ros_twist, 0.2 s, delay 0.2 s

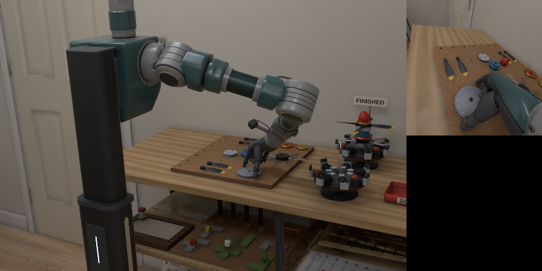R 411 -215 32, -27 27 -92, 72 70 0, 68, tips 15 -10 124, 15 103 124, 6 43 74, -10 40 66, -21 39 59. Base. Camera -1105 -952 695, 82 49 -30, 50 -86 -5

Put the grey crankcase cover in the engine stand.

twist: {linear: {x: 0.001, y: -0.002, z: -0.004}, angular: {x: 0.00, y: 0.00, z: 0.00}}
gripper: {position: 0.068}
thumb: {thumb_x: 0.000, thumb_y: 0.000, thumb_z: 0.000}
index: {index_x: 0.000, index_y: 0.000, index_z: 0.000}
middle: {middle_x: 0.000, middle_y: 0.000, middle_z: 0.000}
ring: {ring_x: 0.000, ring_y: 0.000, ring_z: 0.000}
little: {little_x: 0.000, little_y: 0.000, little_z: 0.000}
cmd_vel: {linear: {x: 0.000, y: 0.000}, angular: {z: 0.00}}
